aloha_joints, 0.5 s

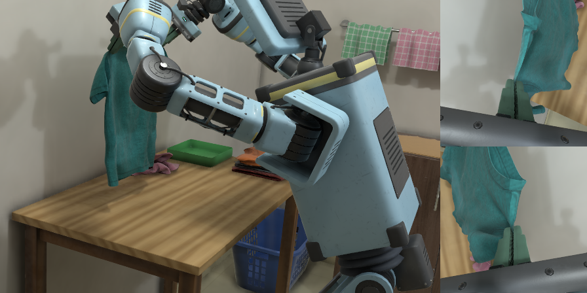R joints 134 30 -69 85 80 -83 -40, 623 -113 1279, 64 30 -70, 74 -1 67, 3. L joints 133 34 -67 86 -98 84 -43, 620 150 1279, 64 -31 -71, -74 -1 -67, 2. Torso joints 418. Base. Camera -290 1522 1461, 37 -89 -26, -91 -40 8
[2.325, 0.598, -1.167, 1.502, -1.715, 1.466, -0.748, 0.02, 2.343, 0.519, -1.199, 1.477, 1.398, -1.448, -0.696, 0.03, 0.418, 0.000, 0.000, 0.000]

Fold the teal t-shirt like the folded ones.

[2.325, 0.598, -1.167, 1.503, -1.715, 1.465, -0.747, 0.01, 2.343, 0.519, -1.199, 1.478, 1.398, -1.448, -0.696, 0.05, 0.418, 0.000, 0.000, 0.000]
